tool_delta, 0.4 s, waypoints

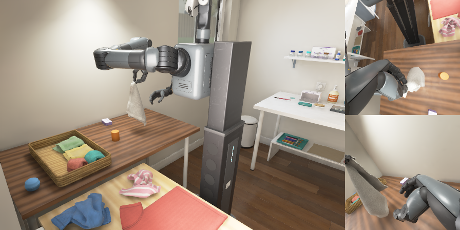R -116 470 1513, -28 48 -83, -95 0 32, 45, tips 17 16 124, 26 78 125, 6 77 125, -15 78 121. L -226 287 1347, -52 85 10, -84 -53 11, 0, tips 18 -42 121, 25 -58 124, 6 -57 123, -13 -54 121. Base. Camera 1378, 1 36 93, 100 -2 0

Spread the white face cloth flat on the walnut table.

R499505501501502499501t500500500i500500500m500500500r500499500 L494498493496486524500t500494497i499506498m500500499r500499500 B500500499
